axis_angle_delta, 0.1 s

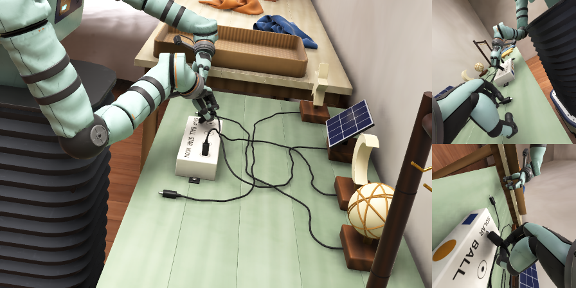R 419 134 68, 51 -1 -86, 24 96 13, 0, tips 13 36 91, 16 42 92, 6 38 53. L 349 384 51, -15 -33 -93, -36 90 -26, 17, tips 13 -19 91, 14 -60 91, 5 -37 62. Camera 440 -1141 605, -1 90 -43, 99 6 12

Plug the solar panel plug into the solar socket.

right position: -0.1 -0.4 -0.3; rotation: 0.23 0.87 -0.43 8.2; thumb: 0.5 1.7 -1.3; index: 0.4 -1.6 -1.4; middle: 0.0 0.0 -0.1
left position: 0.0 0.0 0.0; gripper: 1.7; middle: 0.0 0.0 0.0
